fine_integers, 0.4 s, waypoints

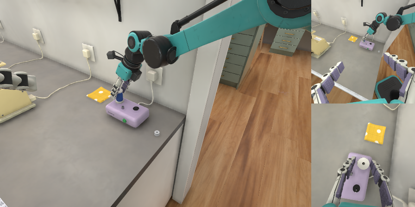R 727 260 836, 31 33 -89, 72 -69 0, 48. L 367 442 1084, 73 -35 -58, -26 -94 24, 116. Camera 75 251 1246, 79 -18 -59, -20 -98 3
72687,25979,83596,-26583,-11342,-6304,4839,36741,44165,108361,25235,-1862,12137,11600

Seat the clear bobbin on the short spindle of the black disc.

70689,24166,88062,-26579,-11338,-6306,4838,36756,44174,108356,25238,-1870,12153,11600
